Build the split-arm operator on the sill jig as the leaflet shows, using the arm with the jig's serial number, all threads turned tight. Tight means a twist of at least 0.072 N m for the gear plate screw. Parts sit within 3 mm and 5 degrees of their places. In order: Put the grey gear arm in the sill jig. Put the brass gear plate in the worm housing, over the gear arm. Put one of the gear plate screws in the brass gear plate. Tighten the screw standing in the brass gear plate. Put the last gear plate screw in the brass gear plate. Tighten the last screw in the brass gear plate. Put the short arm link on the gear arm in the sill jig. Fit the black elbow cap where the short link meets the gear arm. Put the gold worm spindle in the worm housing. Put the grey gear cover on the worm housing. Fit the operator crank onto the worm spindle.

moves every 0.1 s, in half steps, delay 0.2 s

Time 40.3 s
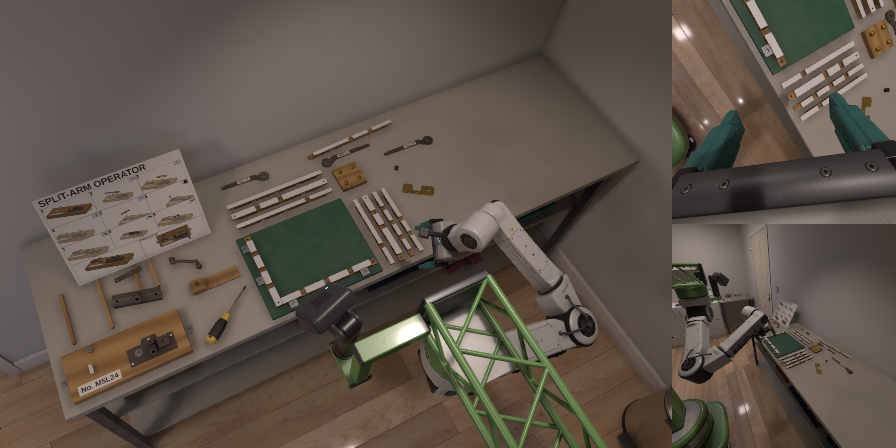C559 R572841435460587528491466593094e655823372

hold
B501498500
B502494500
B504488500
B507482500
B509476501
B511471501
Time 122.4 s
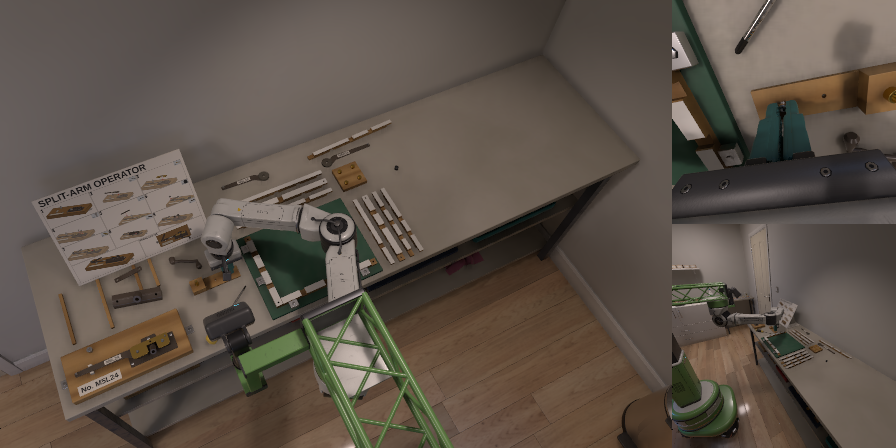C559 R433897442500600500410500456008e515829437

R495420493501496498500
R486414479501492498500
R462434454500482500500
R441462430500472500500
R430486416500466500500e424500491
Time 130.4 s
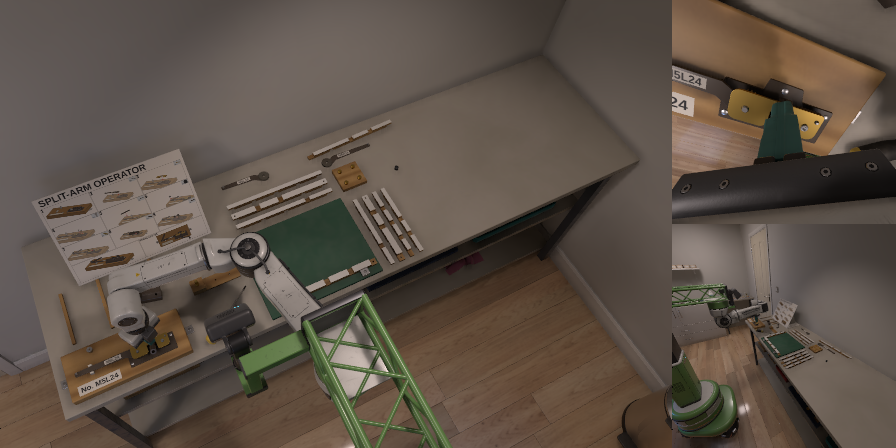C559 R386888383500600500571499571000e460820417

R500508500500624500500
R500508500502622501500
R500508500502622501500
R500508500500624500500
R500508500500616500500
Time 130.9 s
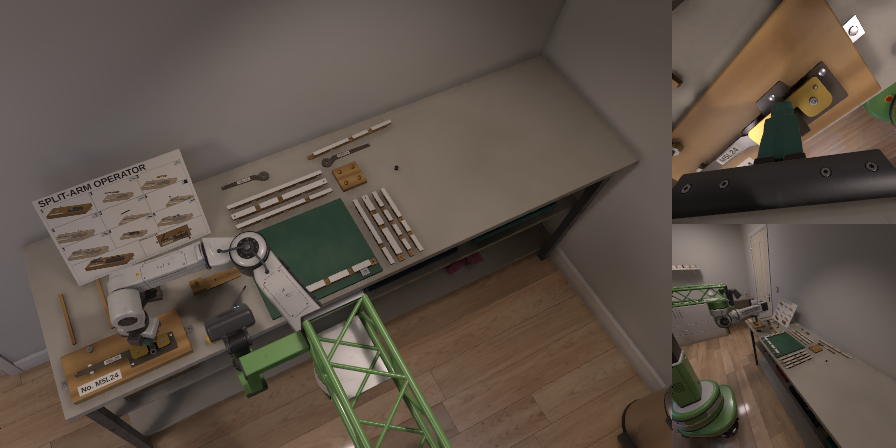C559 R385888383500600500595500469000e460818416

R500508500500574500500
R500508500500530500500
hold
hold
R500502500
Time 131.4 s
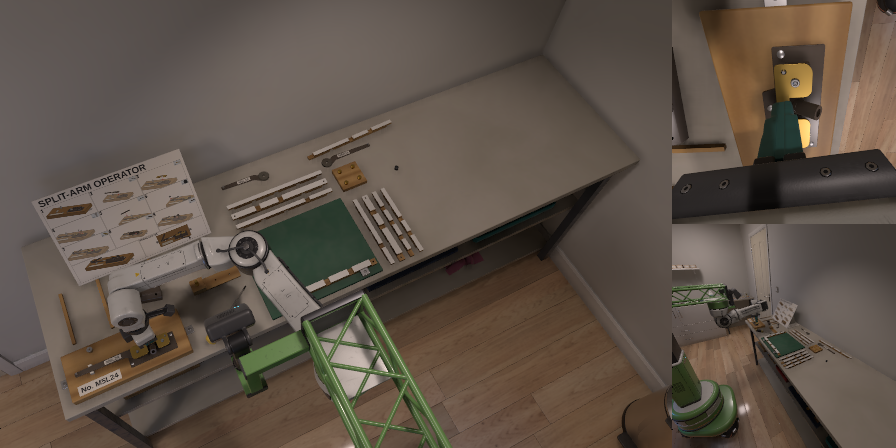C559 R385888383500600500555500417000e460817416

R500496500500492500500
R500496500500452500500
R500496500500408500500
R500498500500384500500
R500498500500378500500
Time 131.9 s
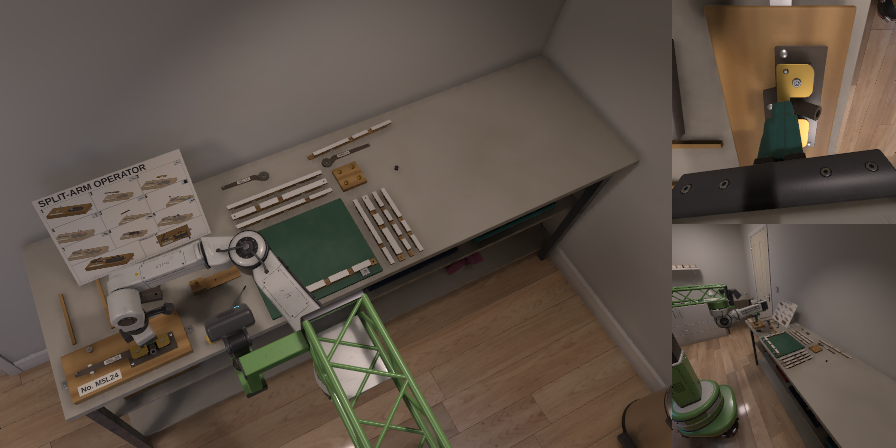C559 R385887383500600500573500432000e460817416

R501500498500378500500
R501500498500378500500
R500500500500378500500
R502500501500378500500
R502500501500378500500
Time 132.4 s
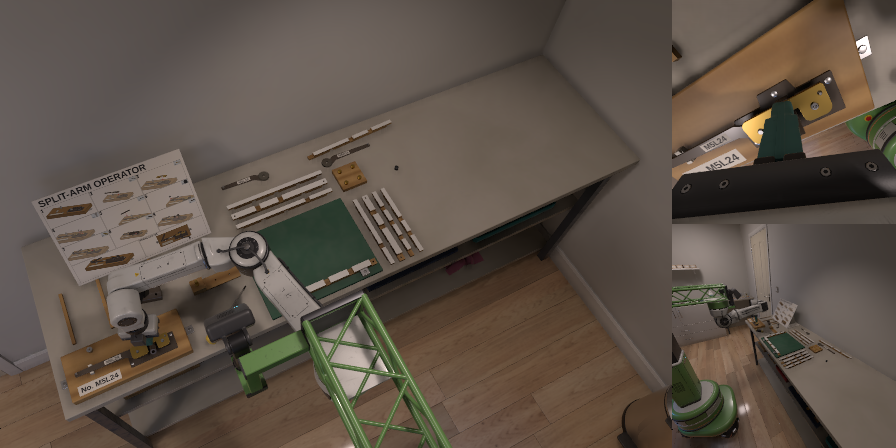C559 R385887383500600500589500545000e460819416

R500498500500378500500
R498498499500378500500
R500500500498378499500
R500500500498378499500
R500500500500378500500
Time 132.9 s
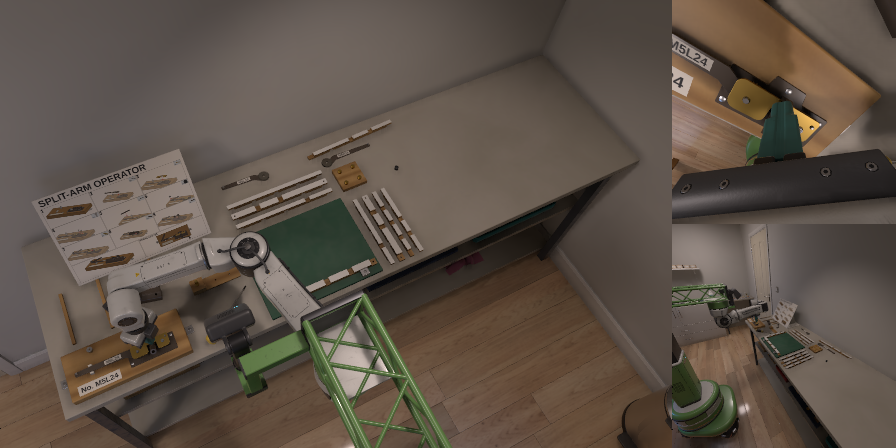C559 R385887383500600500511499599000e460820417

R501500498500378500500
R501500498500378500500
R500498500500378500500
R500498500500378500500
R500500500498378499500
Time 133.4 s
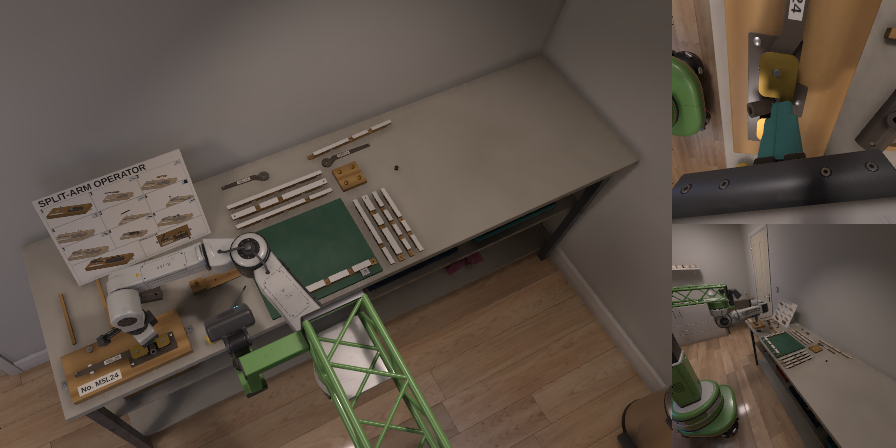C559 R385887383500600501410500544000e460821417

R502500501498378499500
R502500501500380500500
R500498500500380500500
R498500499500378500500
R500500500500378500500
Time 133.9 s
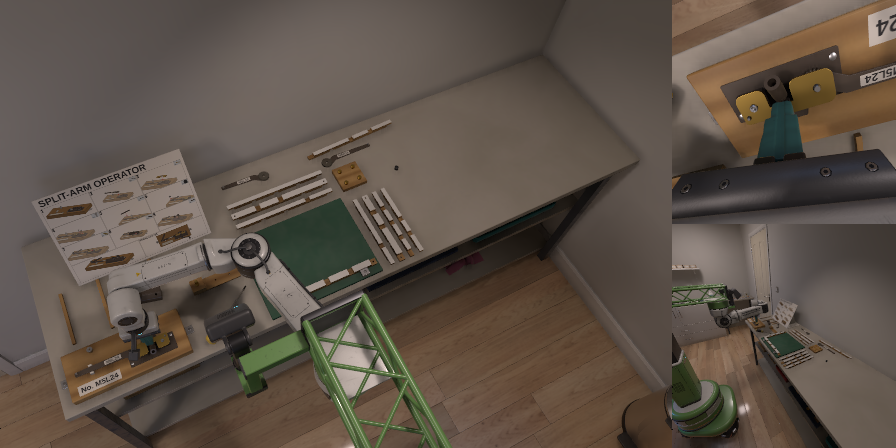C559 R386887383500600500414500449000e460822417

R501500498500378500500
R500500500500386500500
R500506500500426500500
R500510500500480500500
R500508500500546500500
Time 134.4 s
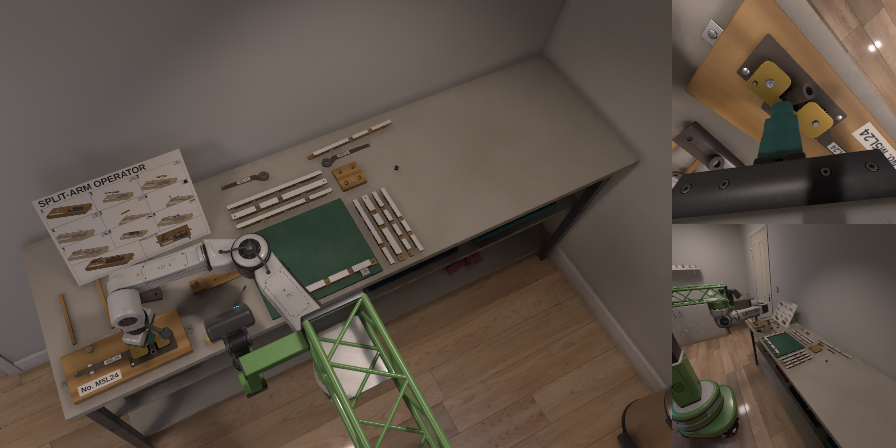C559 R385887383500600500502500400000e460823417

R500508500500594500500
R500508500500618500500e501510503
R501508498500624500500
R501508498500624500500
R501508498500624500500
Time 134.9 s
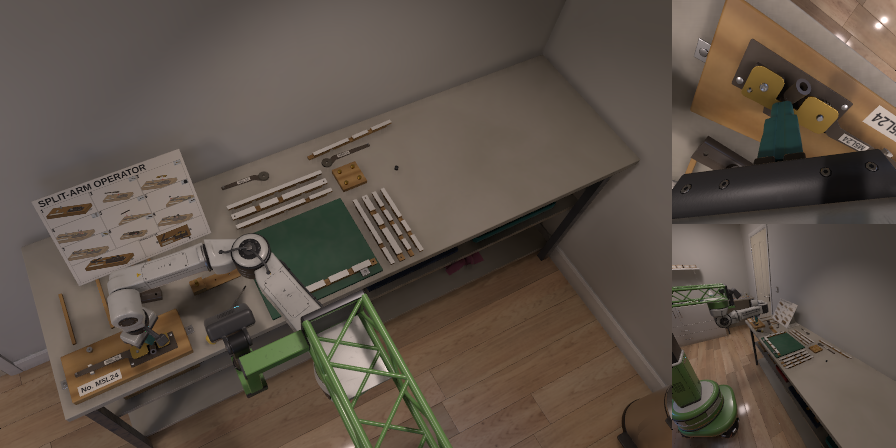C559 R385888383500600500435500424000e460823417

R501508498500624500500
R501508498500624500500
R501508498500624500500
R501508498500624500500
R501508498500624500500
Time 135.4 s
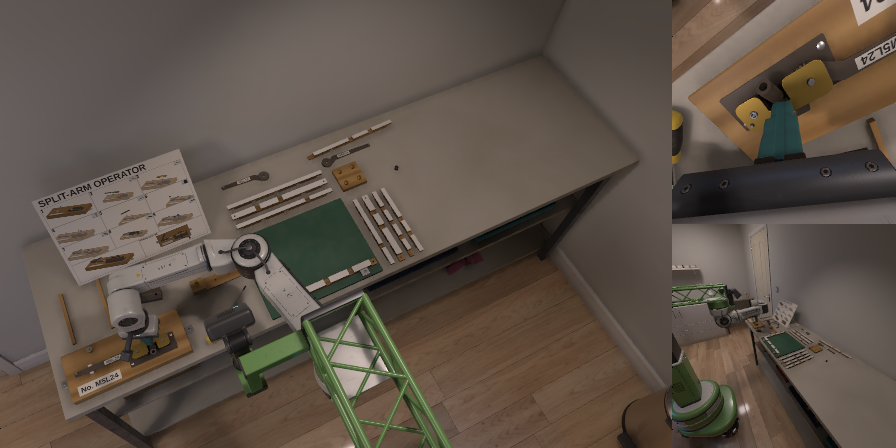C559 R385888383500600501403500524000e460822417

R501508498499624502500
R501508498499624502500
R501508498500624500500
R501508498500624500500
R501508498500624500500
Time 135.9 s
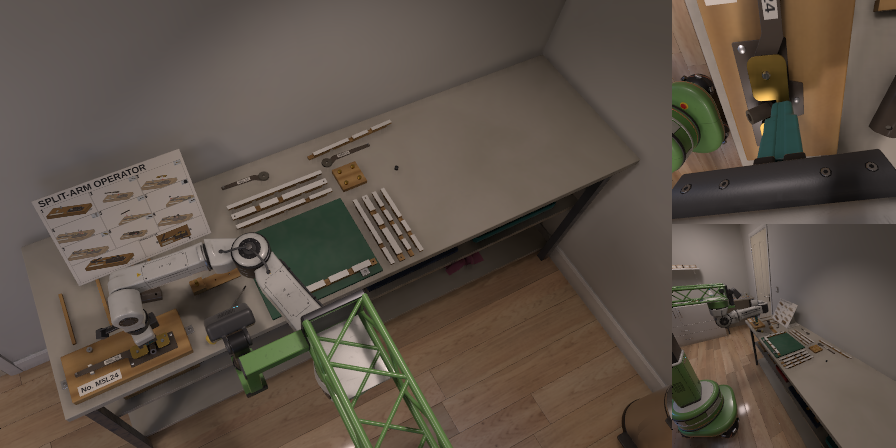C559 R385888383500600500478500597000e460821417

R499508497500624500500
R499508497500624500500
R499508497500624500500
R500508500500624500500
R500508500500624500500
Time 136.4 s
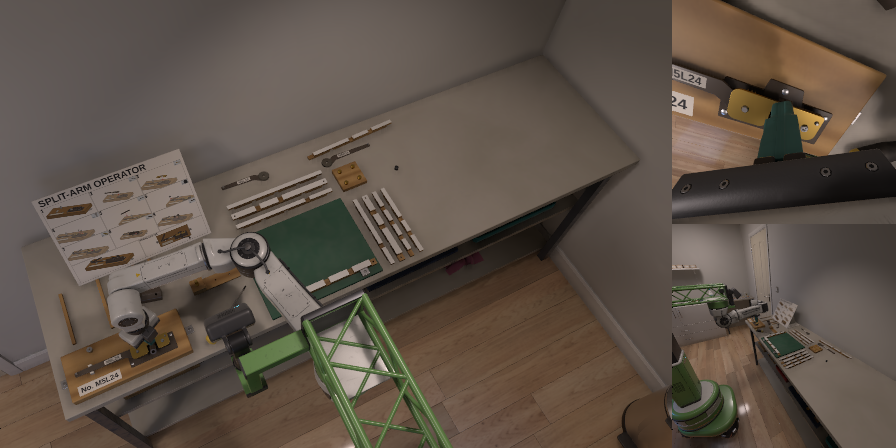C559 R385888383500600501570499572000e460820417

R500508500500624500500
R500508500500624500500
R500508500500626500500
R500508500500626500500e500504500
R500508500500616500500e500504500
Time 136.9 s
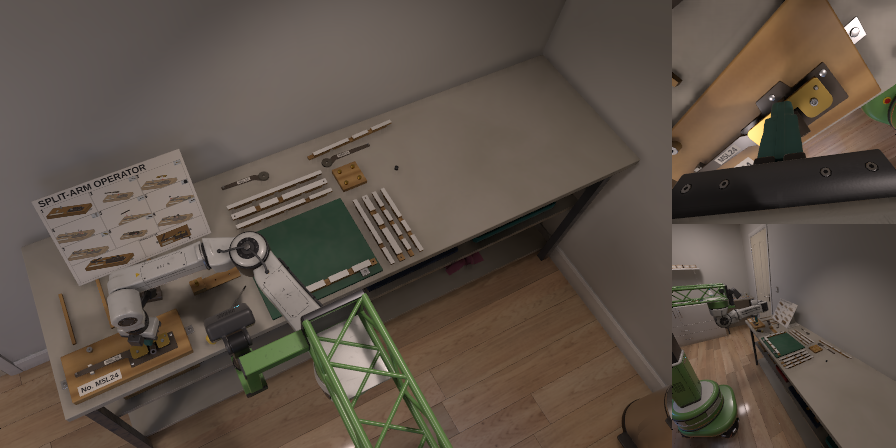C559 R385888383500600500591500459000e460818416

R500508500500574500500e500502500
R500508500500530500500e498502499
Re498504499
hold
hold
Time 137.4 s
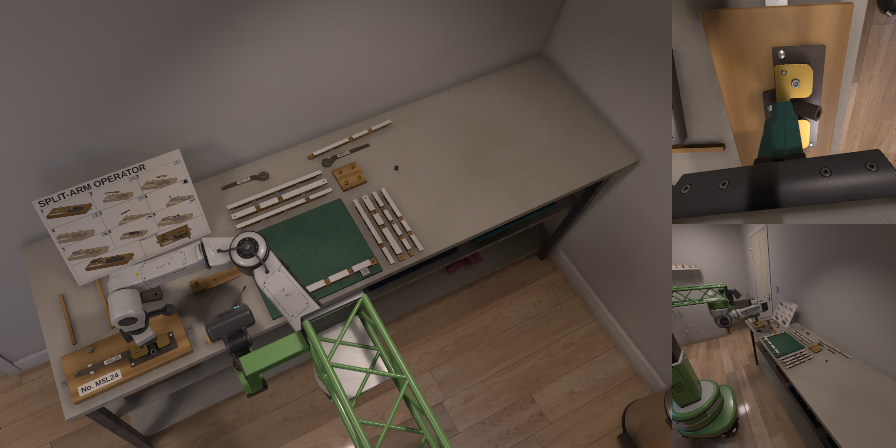C559 R385888383500600500556500417000e460818416

R500502500
R500496500500494500500
R500496500500452500500
R501496498500408500500
R501498498500384500500
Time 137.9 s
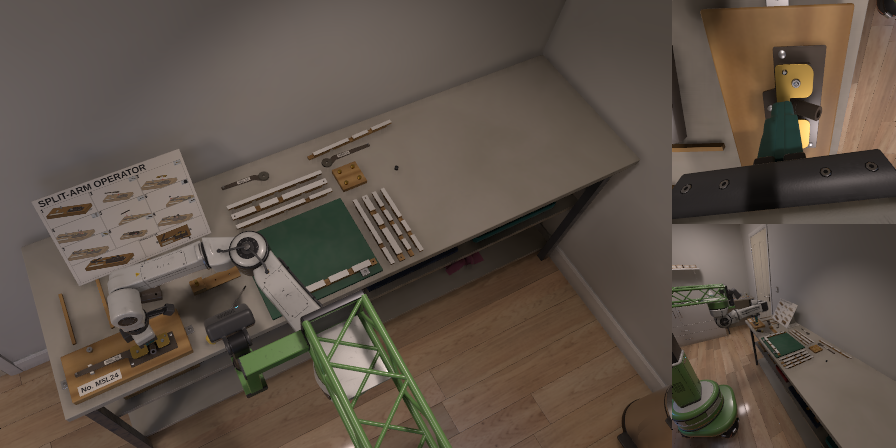C559 R385887383500600500574500433000e460818416

R500498500500378500500
R500500500500378500500
R500500500500380500500
R500500500500378500500
R500498500499378502500
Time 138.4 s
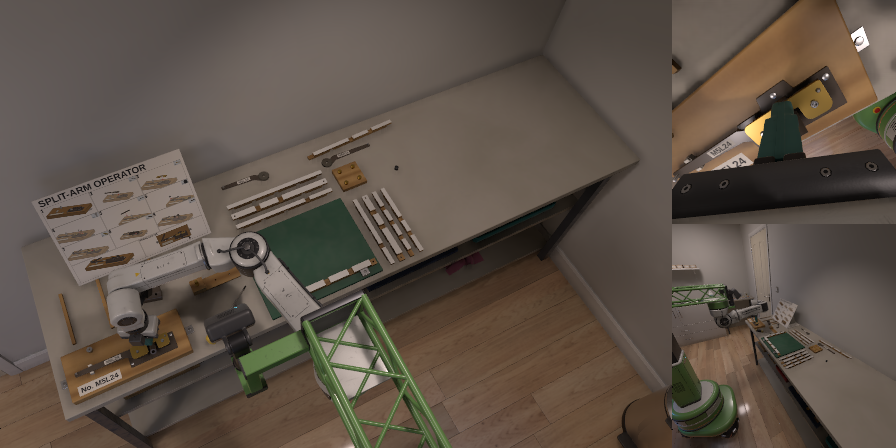C559 R385887383501600500597499524000e460819416

R500500500499378502500
R500500500500378500500
R501500498500378500500
R501500498500380500500
R502500501500380500500
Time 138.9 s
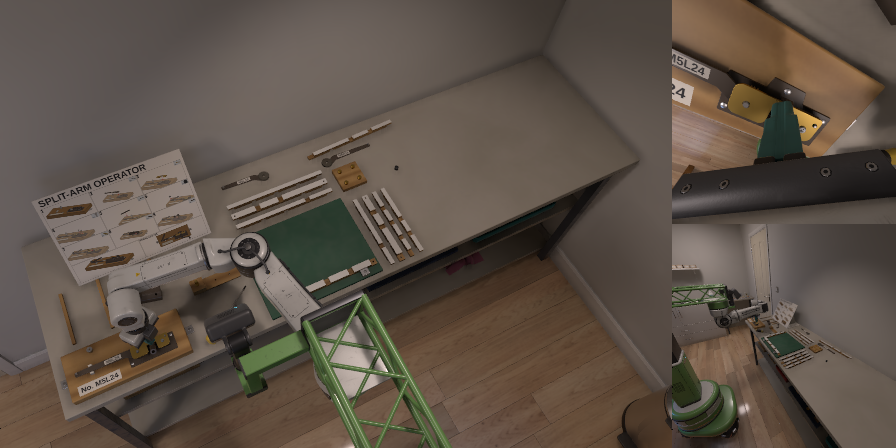C559 R385887383500600500521500598000e460820417

R500498500500378500500
R500498500500378500500
R500500500500378500500
R500500500500378500500
R500498500500378500500
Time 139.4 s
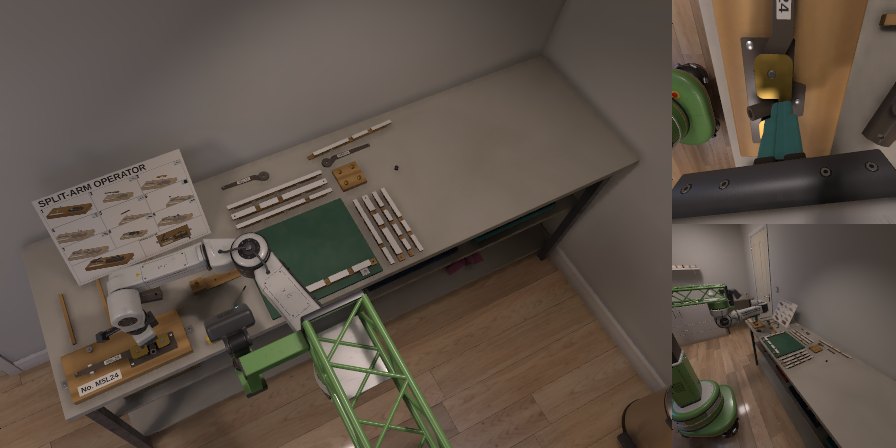C559 R385887383500600500416500554000e460821417

R500498500500378500500
R502500501500378500500
R502500501500380500500
R500500500500380500500
R499500497500378500500
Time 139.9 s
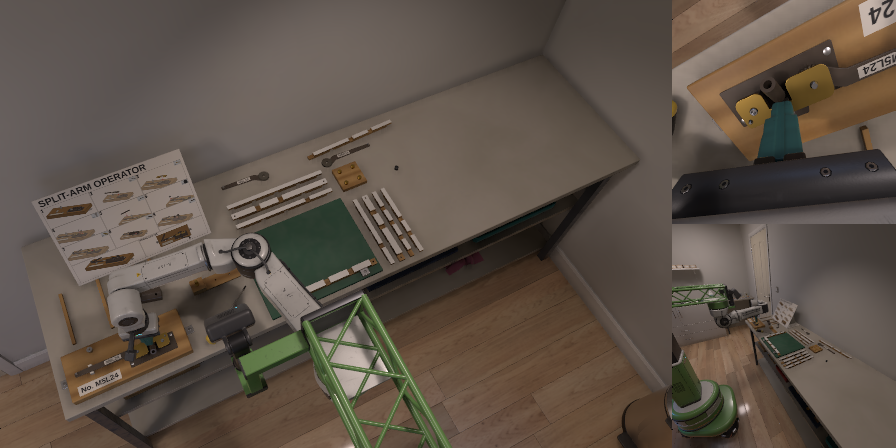C559 R385887383500600500409500459000e461822417

R501500498501378498500
R500500500501378498500
R500500500500386500500
R500506500500428500500
R500510500500480500500
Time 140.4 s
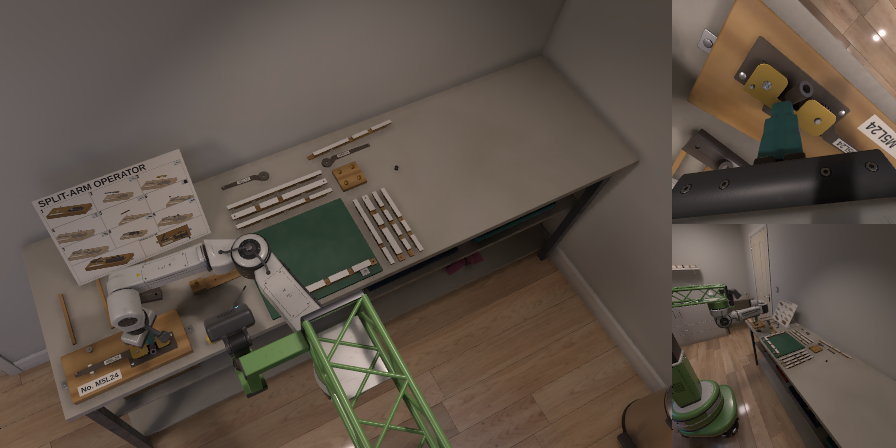C559 R385887383500600500494500400000e460823417

R500508500500544500500
R500508500500594500500e499512502
R500508500500618500500e502510501
R500508500500624500500
R500508500500624500500
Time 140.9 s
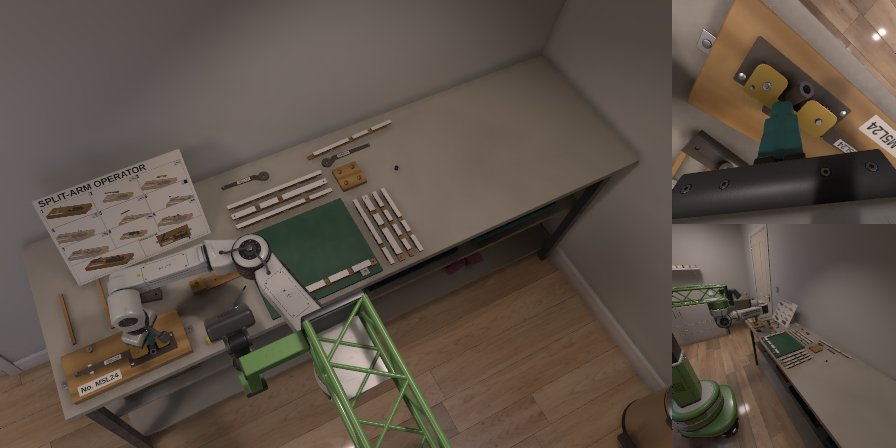C559 R385888383500600500444500417000e460824417

R500508500500624500500
R500508500500624500500
R501508498500626500500
R501508498500626500500
R501508498500624500500
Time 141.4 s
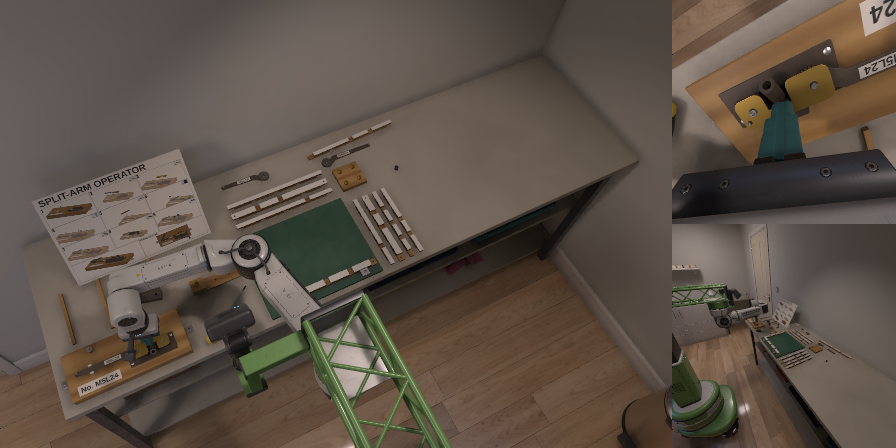C559 R385888383500600500400500502000e460823417

R501508498500624500500
R501508498500624500500
R501508498500624500500
R501508498500624500500
R501508498500624500500
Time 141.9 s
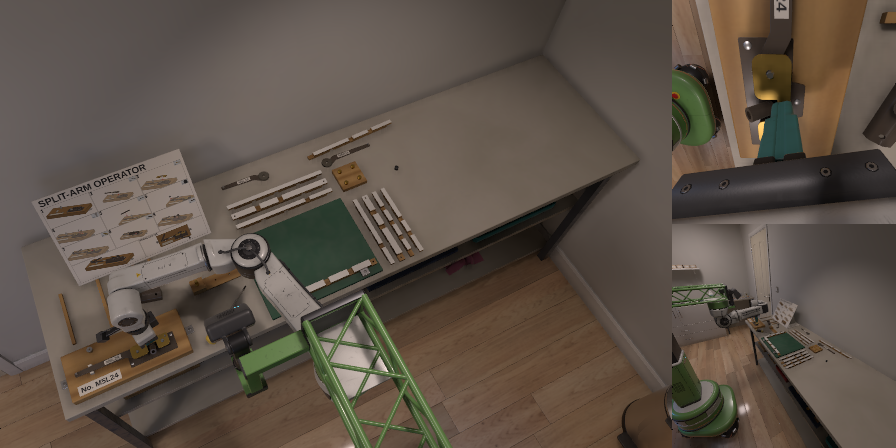C559 R385888383500600500468500595000e460822417

R501508498500624500500e498506499
R501508498500624500500e498508499
R501508498500624500500e500506500
R501508498500624500500
R501508498500624500500
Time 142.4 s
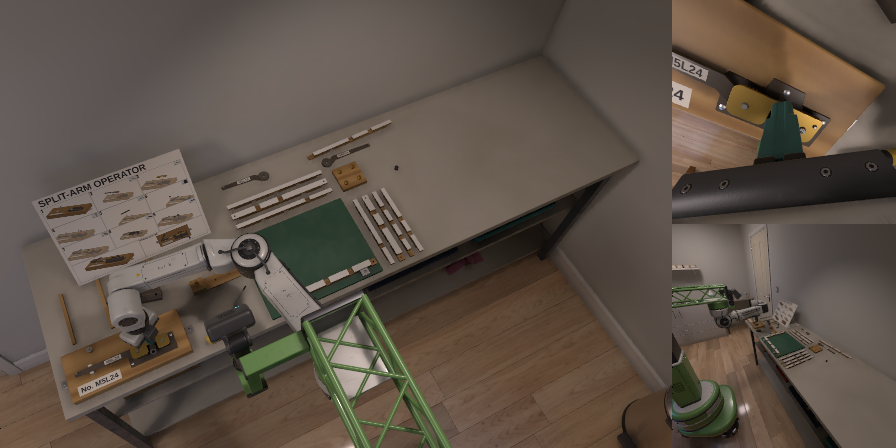C559 R385888383500600500562500578000e460822417

R501508498500624500500
R501508498500624500500
R501508498500624500500
R501508498500624500500
R501508498500624500500
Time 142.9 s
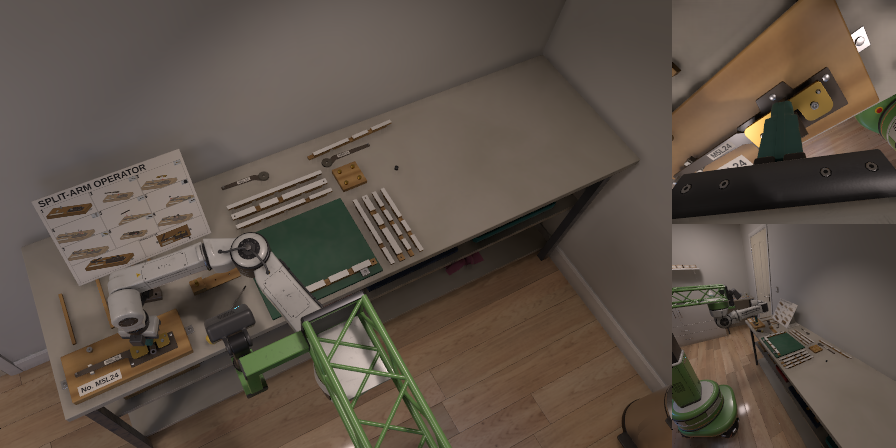C559 R385888383500600500595500469000e460820417

R500508500500616500500e498506499
R500508500500574500500
R500508500500530500500
hold
hold
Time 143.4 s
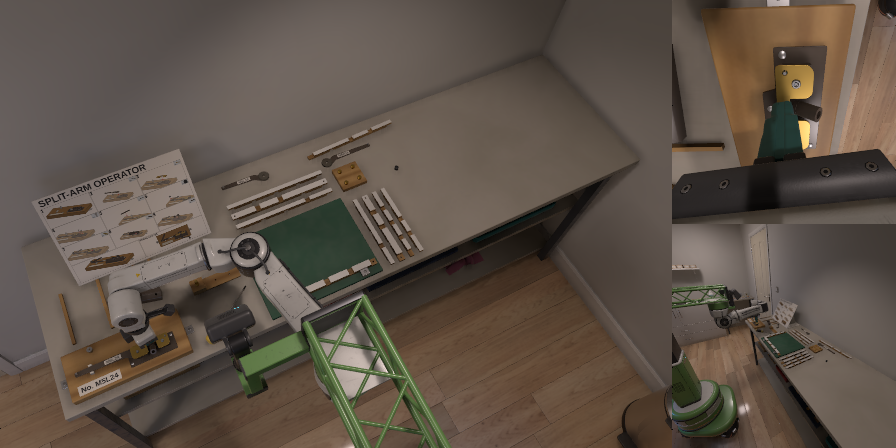C559 R385888383500600500557500418000e460820417

R500502500
R500496500500494500500
R500494500500452500500
R500496500500408500500
R500500500500384500500
R501500498500378500500
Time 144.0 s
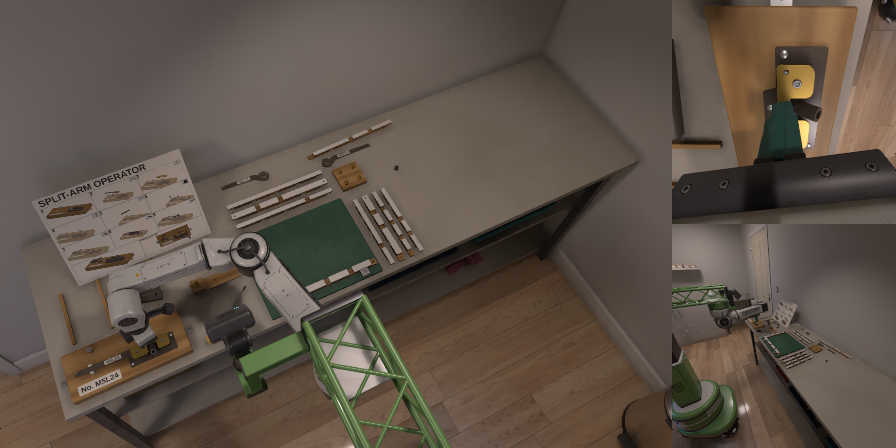C559 R385887383500600500574500433000e460820417

R501498498498378499500
R500500500498378499500
R500500500500378500500
R500500500500378500500
R500498500500378500500
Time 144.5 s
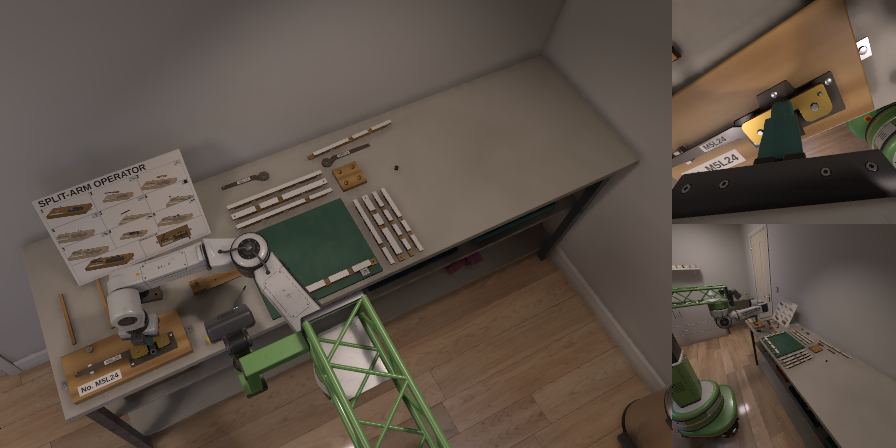C559 R385888383500600500589500545000e460821417

R500500500500380500500
R500500500500380500500
R500500500500378500500
R500498500499378502500
R501498498499378502500
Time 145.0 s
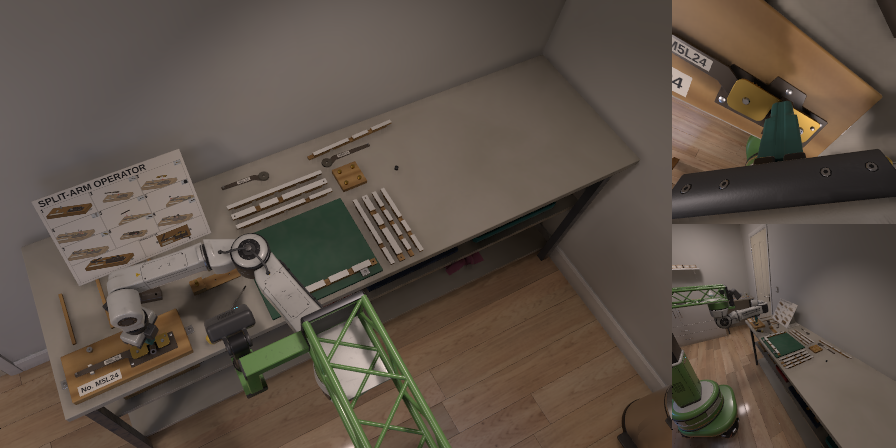C559 R385888383501600500511500599000e460822417

R500500500500378500500
R500500500500378500500
R500500500500378500500
R503500499500378500500
R501500498500378500500
